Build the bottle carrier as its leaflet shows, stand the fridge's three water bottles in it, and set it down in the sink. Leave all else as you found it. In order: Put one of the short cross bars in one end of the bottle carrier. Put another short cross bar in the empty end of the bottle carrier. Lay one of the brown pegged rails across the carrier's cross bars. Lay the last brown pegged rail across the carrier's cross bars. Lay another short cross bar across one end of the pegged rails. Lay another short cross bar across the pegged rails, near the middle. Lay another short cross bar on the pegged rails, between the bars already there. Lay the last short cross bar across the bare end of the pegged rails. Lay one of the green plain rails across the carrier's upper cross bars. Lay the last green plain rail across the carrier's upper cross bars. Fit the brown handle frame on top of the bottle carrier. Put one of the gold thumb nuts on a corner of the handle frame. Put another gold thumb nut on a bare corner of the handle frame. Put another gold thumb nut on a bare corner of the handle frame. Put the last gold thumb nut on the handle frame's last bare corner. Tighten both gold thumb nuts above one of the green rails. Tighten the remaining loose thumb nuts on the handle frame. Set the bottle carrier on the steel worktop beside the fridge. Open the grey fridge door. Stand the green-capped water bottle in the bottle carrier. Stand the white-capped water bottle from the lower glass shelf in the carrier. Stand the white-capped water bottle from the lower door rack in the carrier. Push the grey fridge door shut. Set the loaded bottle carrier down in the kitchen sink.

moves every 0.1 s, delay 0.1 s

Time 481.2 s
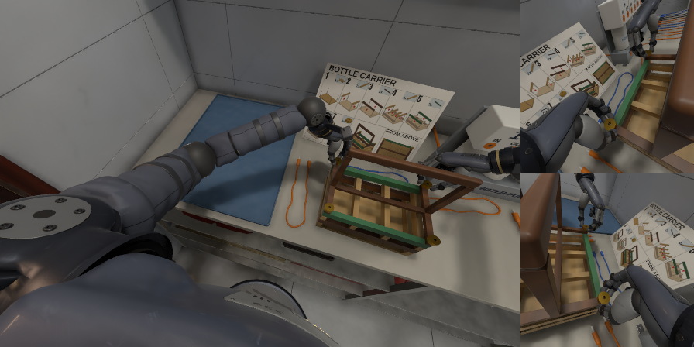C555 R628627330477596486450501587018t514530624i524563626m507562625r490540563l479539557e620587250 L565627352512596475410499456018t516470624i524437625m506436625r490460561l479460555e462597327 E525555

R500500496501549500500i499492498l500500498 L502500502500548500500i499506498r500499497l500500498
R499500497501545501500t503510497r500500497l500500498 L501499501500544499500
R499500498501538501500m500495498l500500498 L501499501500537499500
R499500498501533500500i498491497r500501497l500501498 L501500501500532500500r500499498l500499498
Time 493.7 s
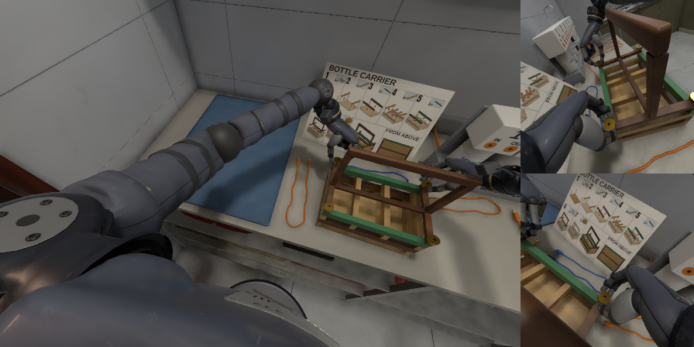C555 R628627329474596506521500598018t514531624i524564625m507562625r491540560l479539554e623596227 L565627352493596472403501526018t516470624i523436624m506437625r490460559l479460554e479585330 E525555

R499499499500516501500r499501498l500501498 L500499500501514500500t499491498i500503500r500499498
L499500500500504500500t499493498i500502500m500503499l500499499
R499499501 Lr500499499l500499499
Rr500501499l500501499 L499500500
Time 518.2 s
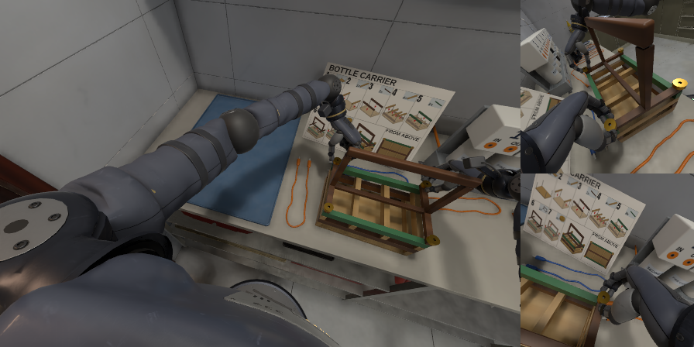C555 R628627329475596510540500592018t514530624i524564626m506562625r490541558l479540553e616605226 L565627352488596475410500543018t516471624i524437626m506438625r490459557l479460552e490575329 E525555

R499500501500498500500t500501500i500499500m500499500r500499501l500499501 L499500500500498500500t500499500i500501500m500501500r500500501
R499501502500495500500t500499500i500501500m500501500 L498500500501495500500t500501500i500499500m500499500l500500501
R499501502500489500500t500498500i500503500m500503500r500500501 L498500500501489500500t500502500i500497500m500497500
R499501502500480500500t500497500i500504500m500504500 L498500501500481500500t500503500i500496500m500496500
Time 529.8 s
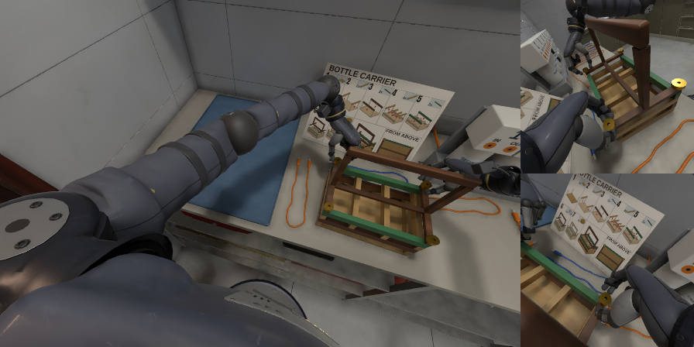C555 R627628330473596502510500599033t518521625i523570626m506569626r490540566l478539559e618603230 L565627353489596475410501543018t514469624i524437625m506436625r490457556l478458550e490576329 E525555

R502501503501449500500t494502500 Lt499490498
R500500503501452501500
R498498503501458500500t500501500
R498498502500464499500
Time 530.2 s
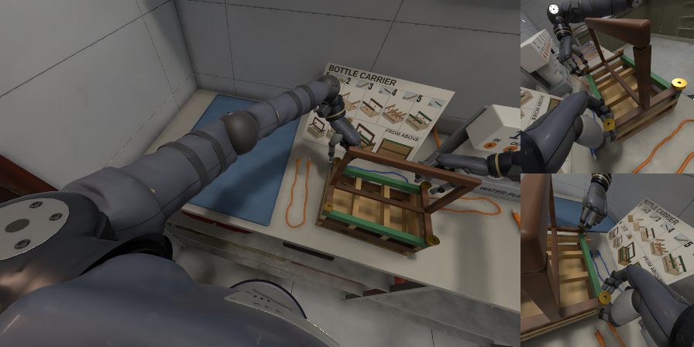C555 R627628330477596484443500582031t513524625i523570626m506569626r490540566l478539559e618591248 L565627352489596475410501543018t515470625i524437625m506436625r490457556l478458550e489576329 E525555

R500499501500478499500
R501500500500492500500t501500500
hold
R500500500500500500500
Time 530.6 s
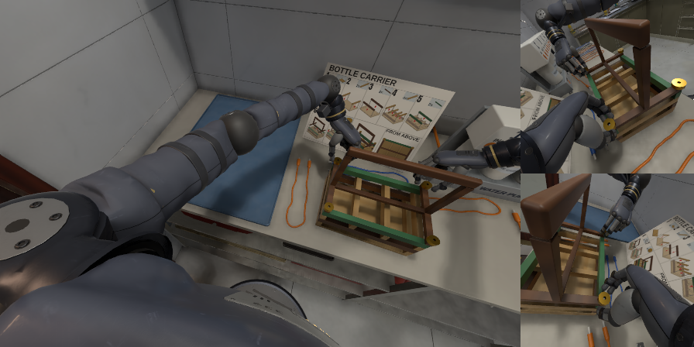C555 R627628330482596479424500564031t515524625i523570626m506569626r490540566l478539559e616581261 L565627352489596475410501543018t515469625i524437625m506436625r490457556l478458550e490576329 E525555

R500500500t500505500i500495500m500495500 Lt498493498i499503499m500505499
Rt500506500i500494500m500494500 Lt498492497m500505498
R501500500t500506500i500494500m500494500 Lt498493498
R501499500500501500500t500501500i500494500m500494500 Li499502499m500505498
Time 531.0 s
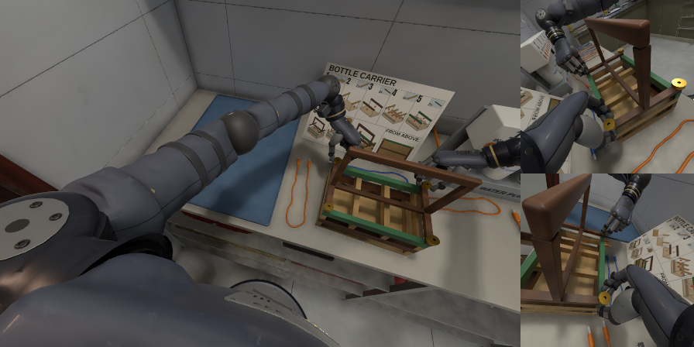C555 R627628330482596479424500564022t515528625i524565626m506565626r490540566l478539559e615581261 L565627352489596475410501543018t515470624i524437625m506436625r490457556l478458550e490576329 E525555

Rt500501499i500498499m500498499
R501500500500502500500t501506498i500497498m500497498r500500499 Lm500504499l501500501
R501500499500503500500t501511497i499495498m500496497r500500497l501500498
R501499499500510500500t501513497i499494498m500495498
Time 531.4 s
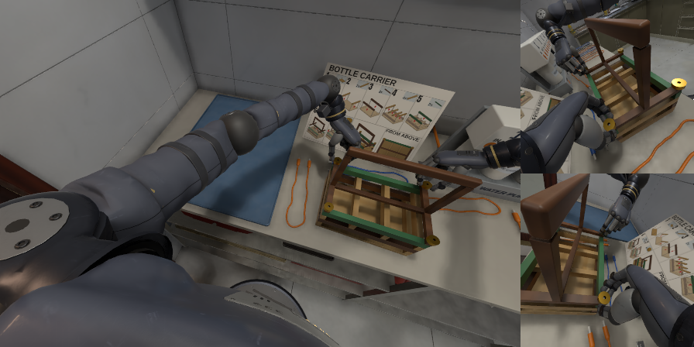C555 R628628330482596479425500566019t515529624i524564625m506562625r490540565l478539559e616581261 L565627352489596475410501543019t515470624i523436625m506436625r490457556l478458551e490576329 E525555

R501499499500519500500t501511497i499493498r500500497l501500497
R501500499500531500500r500500497
R501500498500542500500t502507499i499495499m500497499l500500498 Lt498491497i500504499m500506498
R500500497500548500500t504507499r500500497l500500498 Lt498492498i500503499m500505498
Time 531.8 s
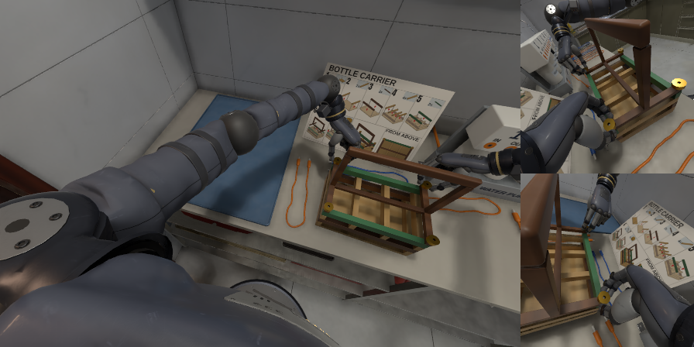C555 R628628330476596486452501588017t512530624i524563625m507562625r491540561l479539556e618590250 L565627352489596475410501543019t515470624i523436625m506436625r490457556l478458551e490576329 E525555

R499500497501549500500t506508498m499496498l500501498 Lt498493498
R498500497501550500500t508509498i498493498m499495498r500500497l500501498e494525459
R496500497501548501500t510509498i498492498m500497499r499501498l500501498 Lt498492498
R495500500501532501500l500501498 L500500500500500500500t498490498
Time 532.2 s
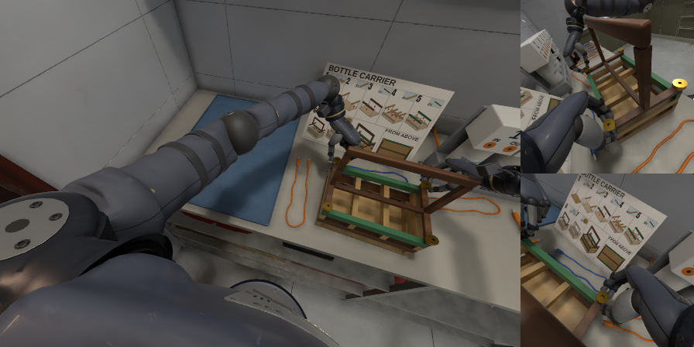C555 R628627329474596506521500598015t511532623i524564626m506560624r491540558l479540553e618601230 L565628353489596475410501543019t515471624i523437624m506437625r490457556l478458551e489576329 E525555

R497500501500513500500m500497499r500501499 Lt498491498m500504499
Rt509509498r500501499l500501499 L500500500
Rt510509498 Lt498490497
R500500500500500500500 L500500500t498489497m500505498
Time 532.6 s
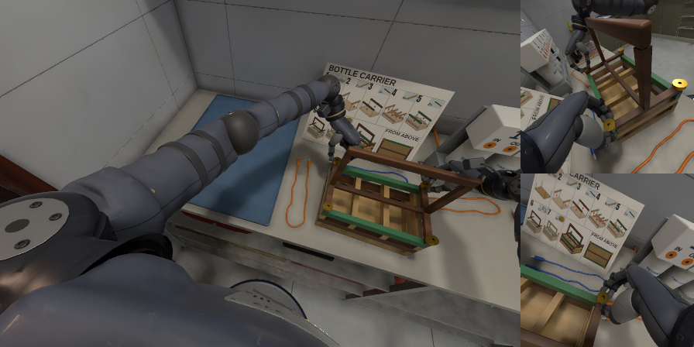C555 R628627329475596511540499592015t511532624i524563626m506560624r490541557l478542551e616605226 L565627353489596475410501543019t515470625i523437624m506436625r490457556l478458551e489576329 E525555

Rr500501499
hold
hold
R500500500
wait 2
Ri498491497
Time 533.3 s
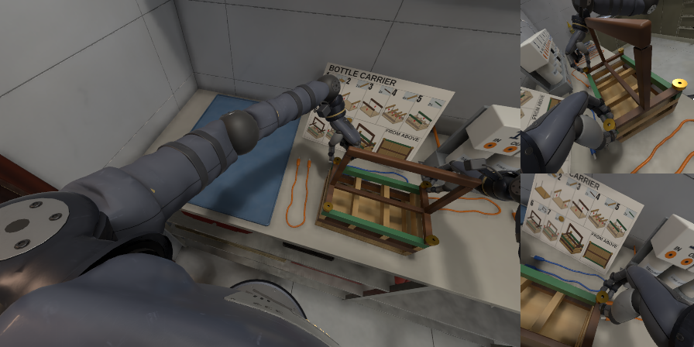C555 R628627329475596512540499592015t513532624i524564626m506559624r490542556l478542551e617605225 L565627353489596475410501543018t515470625i524437624m506436625r490457556l478458551e490576329 E525555

hold
R498500501500499500500t504505499i499495499m500499500
R497500503500498500500t500501500i500500501m500501500
R497500503500494501500t500498500i500502500m500502500
R497501503500488501500t501497500i500503500m500503500
R498501503499477500500t502497500i500504499m500504500
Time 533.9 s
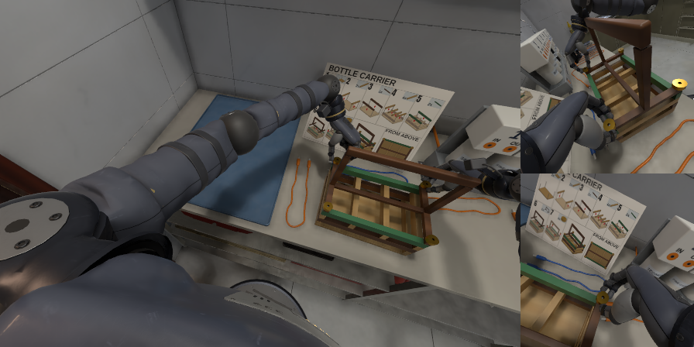C555 R628627329475596510536499593018t511530624i524565626m506560624r490542556l478542551e617604226 L565627353489596475410501543018t515470625i523437624m506436625r490457556l478458551e490576329 E525555

R500502502499462499500t503495500i500505499m500507500r500499502l500499501
R501501503500452500500t503495501m500508501r500497503l500500503
R501501503500449501500t502495500i500501500m500505501r500499506l500499504
R499499503500451500500t501498500r500499504
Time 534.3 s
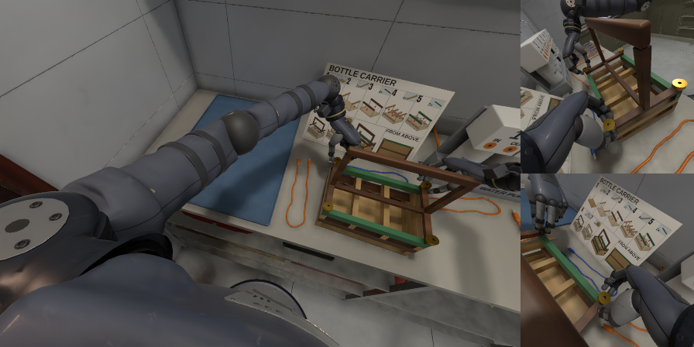C555 R628628330473596496487501599029t514525624i524570625m506567624r490541558l478541552e620598236 L565627353489596475410501543018t514470625i524437624m506436625r490457556l478458551e490576329 E525555

R499499502501457500500t500501500r500500503l501497504 Lt499489497m500506498
R499500502500461500500r500500502l501498503
R499500501500473500500r500500502l501499503
Rr500500502
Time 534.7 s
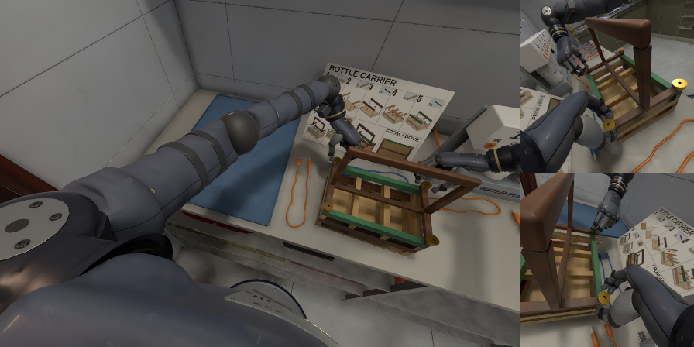C555 R628628330480596480430500571031t515524624i524570625m506569625r490540563l479539557e617584258 L565627353489596475410501543018t515470624i524437624m507436625r490457556l478458551e490576329 E525555

R501501498500498499500r500500502
Rr500500502l500500501 Lt498490497
Rt500502500i500498500m501499500 Lt498493498i500501500m500504498
R501501500t500505500i500495500m501496500 Lt498491498i500502500m500505498
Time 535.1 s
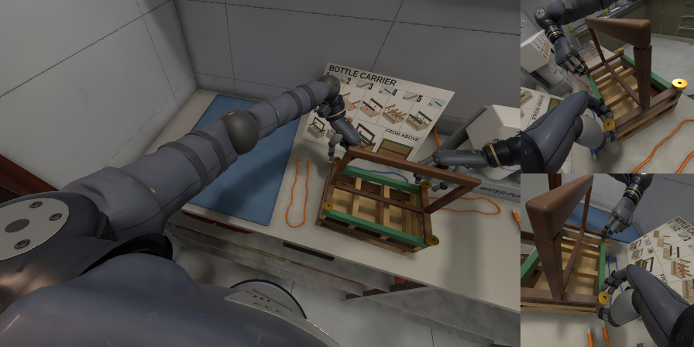C555 R627627330483596479423500563030t515524624i524570625m506569625r490540565l479539559e616580262 L565627353489596475410501543018t515470624i524437624m507436625r490457556l478458551e490576329 E525555

R501502499500501500500t500505500i500495500
Rt500505500i500494500m500496500 Lt498492498i499502500m500504499
R501501499500501500500t500504500i500499500m500496500 Lt498491497m500505498
R501500500500501500500t500502500m500501500 Lt499490497
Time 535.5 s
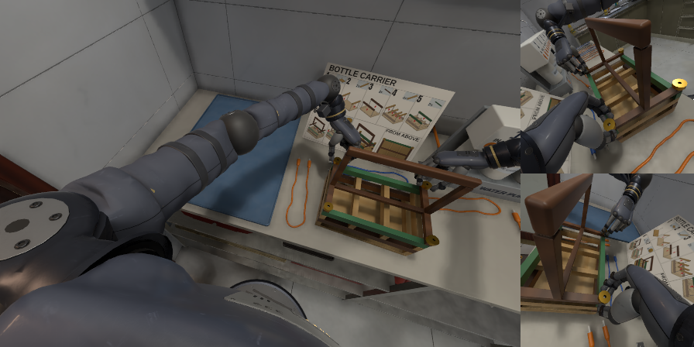C555 R628628330483596479423500564022t515529624i524565626m507566625r490540566l479539560e616581261 L565627353489596475410501543019t515470625i524437625m507436625r490457556l478458551e490576329 E525555

R501500499499502500500t500503499i499496499m500499500 Lt499489497i500503499m499506498
R501500499500508500500t500507497i499493498m499497498r500500497l500500498 Lt498492498i500502499m500505498
R501500499500516500500t500507498m499495498l501500497 Lt498493498
R502500498500528500500t501508498i499493498r500500497
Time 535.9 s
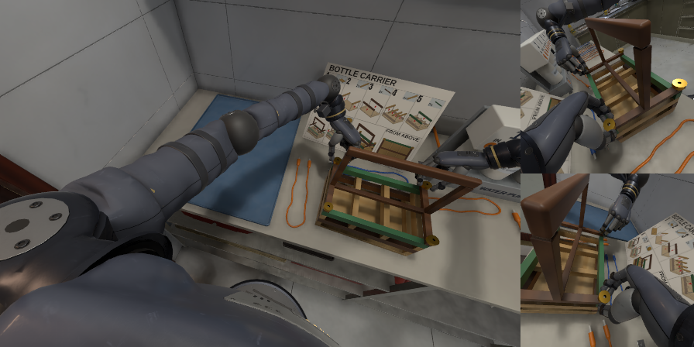C555 R628628329482596479427501568020t515530624i524565626m506565625r490540565l479539559e617582259 L565627352489596474410501543018t515470624i524437625m506436625r490457556l478458551e490576329 E525555

R502500498500539500500t502508498i498492498r500500497l501501497 Lt498492498
R502500497501547500500t503509498i498491498r500500497 Lt499490497
R501500497501550500500t504509498m500497500r500500497l500500498 Lt499489497i499503499m499506498
R500500497501551500500r500500497l500500498
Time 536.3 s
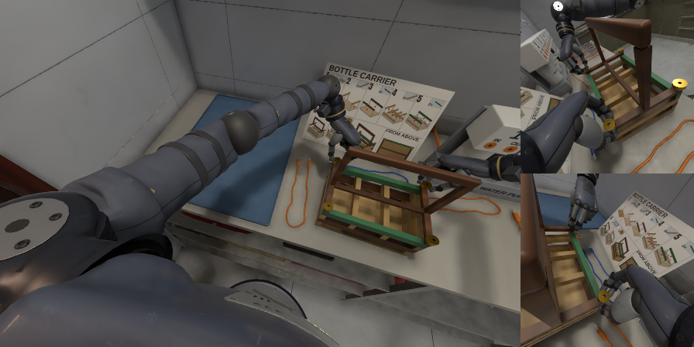C555 R628628329474596491470501595017t512532623i524564626m506563624r490540561l479540555e620595240 L565627353489596474410501543019t515470624i524437625m507436625r490457556l478458551e490576329 E525555

R499500498500551500500t508508498l500500498 Lt499491497i500502499m500505498
R497500499501538501500i498490497m500499499r500501498l500501498 Lt499492498i500501500m500504499
R496500500501518501500 Lt499491498
Rt507508499m500498500r499501499l500501499 Lt499489497i500502500m500505498
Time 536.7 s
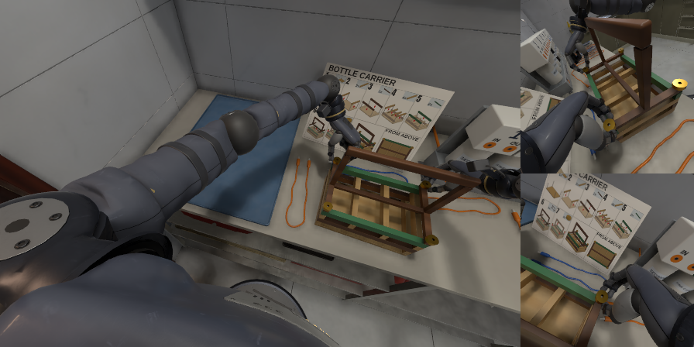C555 R629628329475596510536500593012t509535623i524564626m506560624r491540558l479540553e618603225 L565628353489596475410501543019t515471624i523437624m507437625r490457556l478458551e489576329 E525555

Lt499488497
R499500500500500500500r499501499l500501499
R500500500
Rt508509498i498490498m500498499r500501499
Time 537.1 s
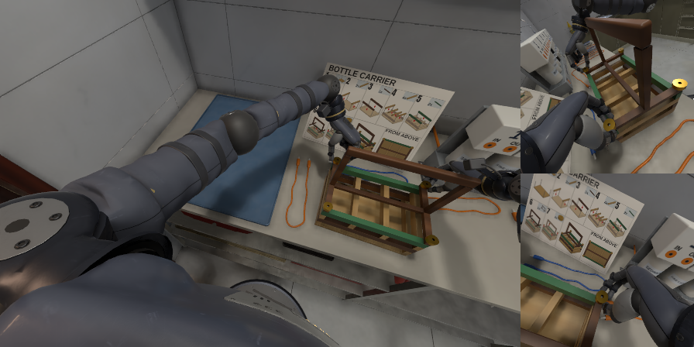C555 R629628329476596511540499592011t508536623i524564626m506558624r490541557l478541552e618603224 L565627353489596475410501543018t515470624i524437625m507437625r490457556l478458551e489576329 E525555

hold
hold
R500500500
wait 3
R498500501500499500500t507508498m500501500r500501500 Lt499491497
R496500502500496500500t507502499i499495498m500504501r500500502l500499501 Lt499489497
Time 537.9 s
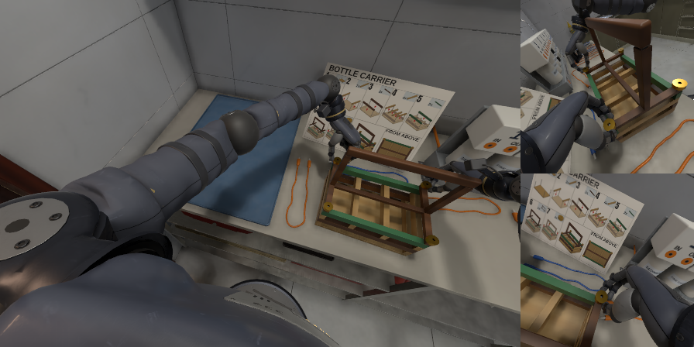C555 R629628329475596511540500592010t508535623i524564627m506557623r490542556l478542551e618603224 L565627353489596475410501543018t515470624i524437625m507436625r490457556l478458551e490576329 E525555

R496500502500491501500t507494501i499502499m501510502r500499506l501499503 Li499503499
R497501502500485501500t507489502i499506499m501511502l501498507 Lt499489497i499502499
R497500502500478500500t508489502i500506499m500508501r500499507
R497500502500474500500t509490501r500499505 Lt499488497
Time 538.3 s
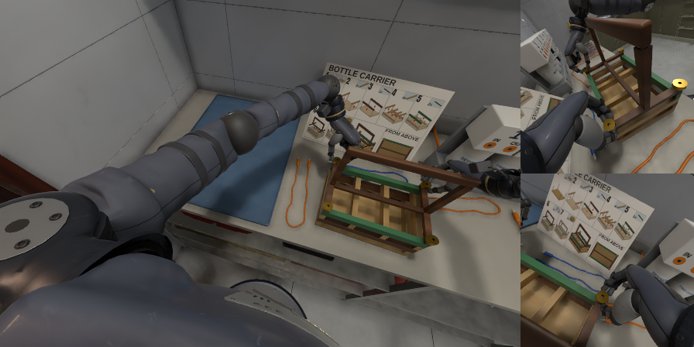C555 R628628329474596507524500597023t509529624i523567625m507567625r490541562l479539556e619602226 L565627353489596475410501543018t515470624i523437625m507436625r490457556l478458551e489576329 E525555

R498500502500481501500t509493501r500499503l500500502
Rr500500501
R499499499500499500500t507498500l500500501
Rt506500500i500499500
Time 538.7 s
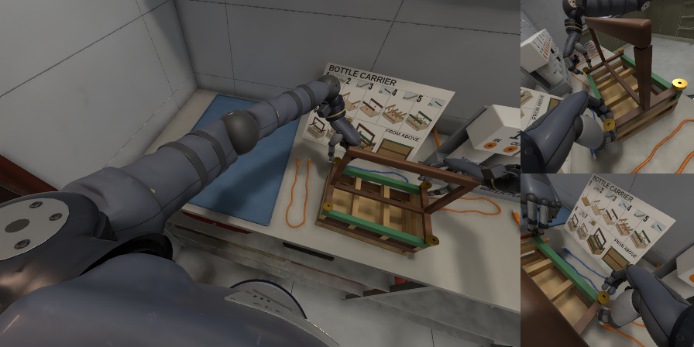C555 R628628329473596501503500600034t514520625i524570625m506569625r490540566l479539559e620599231 L565627352489596474410501543018t515470624i523437625m507436625r490457556l478458551e490576329 E525555

Rt506501500
Rt503504500i500497500m500496500
R498499501t501506500i500496500
R497499502500501501500t500506500i500496500m500495500
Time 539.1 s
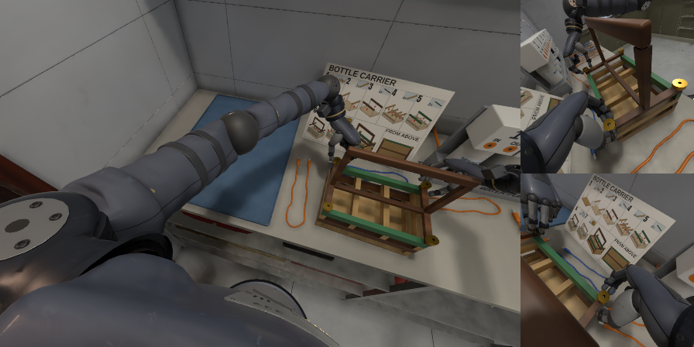C555 R628628329473596501503500600032t515520625i524568625m506567625r490540566l479539559e620599230 L565627353489596475410501543018t515470624i523437625m507436625r490457556l478458551e490576329 E525555

R497499502500502501500t501507500i500496500m500495500
Rt502508499i500496500m500495500
R499500501500502500500t503509499i500496500m501500500
R499500500500503500500t504509500i500501500m500501500
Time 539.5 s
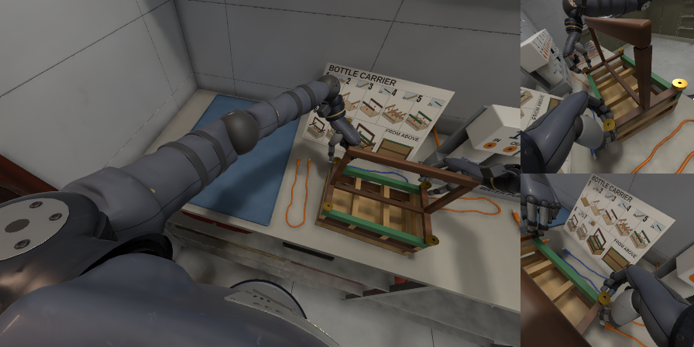C555 R628628329472596501504500600026t511523625i524564625m506563626r490540566l479539559e620599231 L565627353489596475410501543018t515470624i523437625m507436625r490457556l478458551e490576329 E525555

R498500499500510500500t504508500
R498500499500518500500t505509500
R498500500500523500500t506510499
R498500500500523500500t507511500
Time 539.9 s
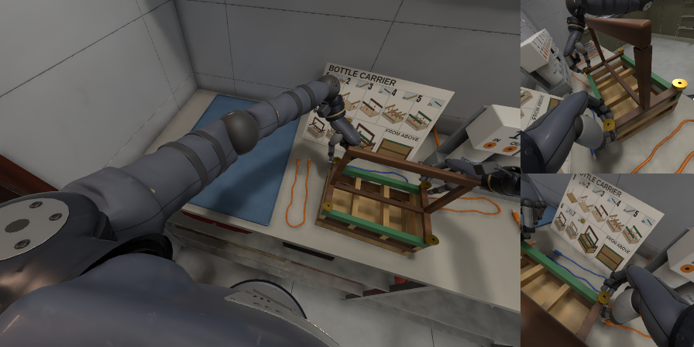C555 R628627329473596505521500598024t508526625i524566625m506564626r490540566l479539559e620600228 L565627353489596475410501543018t515470624i523437625m507436625r490457556l478458551e490576329 E525555

R497500501501516501500
Rt508511500
Rt509512499
Rm500499500
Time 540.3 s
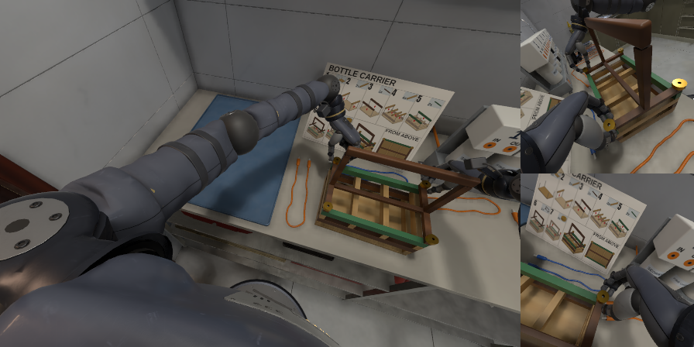C555 R628627329474596510538500592018t506532625i524566626m506564626r490540566l479539559e619602225 L565627353489596475410501543018t515470624i523437624m507437625r490457556l478458551e490576329 E525555

Rt510510498i499497499m500497499r500500499
Rt507508498l500500499
Rt502502500i500499500m500500499
Rt500498500i500501500m500502500r500500501l500500501
Rt501497500i500503500m500504500r500500501l500500501
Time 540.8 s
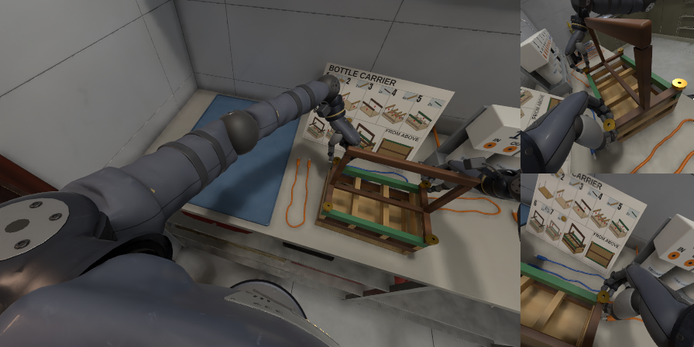C555 R628627329474596510538500592015t504535624i524566625m506563625r490540565l478539559e619602225 L565627353489596475410501543018t515470624i523437624m507437625r490457556l478458551e490576329 E525555

Rt502495500i500504500m500505500
Rt503495500i500505500m500505500
Rt508485500i500507500m500507500
Rt511486500i500504500m500503500
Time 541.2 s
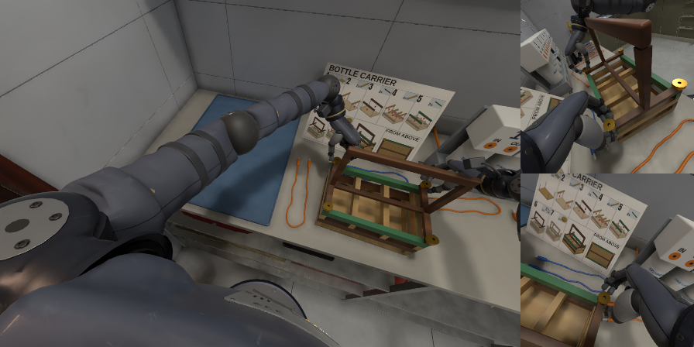C555 R627627329474596511538500592024t503531623i524571625m506569625r490540566l478539560e619602225 L565627353489596475410501543018t515470624i523437624m507437625r490457556l478458551e490576329 E525555

Rt514489501i500499500m500499500
Rt517493501i500495500
Rt518496501
Rt519498501
